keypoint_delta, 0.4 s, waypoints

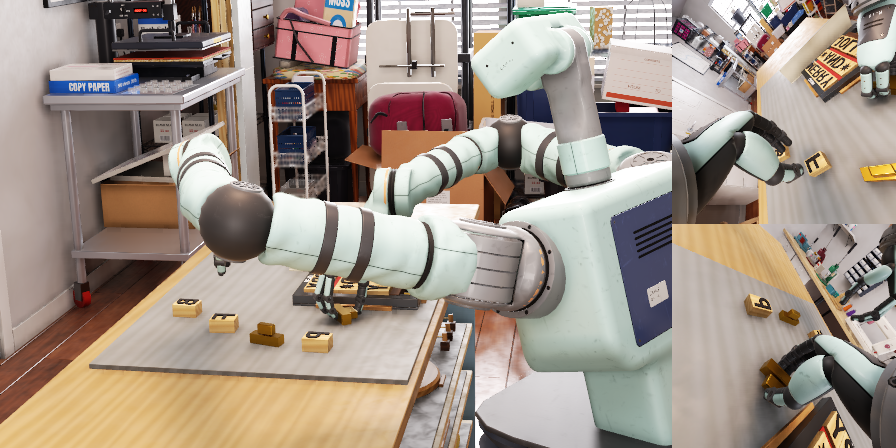R -7 590 1672, 0 100 0, -93 0 -37, 27, tips 13 18 105, 17 58 106, 3 58 105. L -190 496 1635, 0 100 0, 2 0 -100, 27, tips 12 -19 104, 17 -59 105, 3 -59 105. Base. Camera 617, -1 26 97, 100 3 0

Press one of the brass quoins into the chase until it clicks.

R501502500486500494513499506t500509498i500494498m500498499 L500500500500500504500500495t500500499i500500500m500500500 B500500500
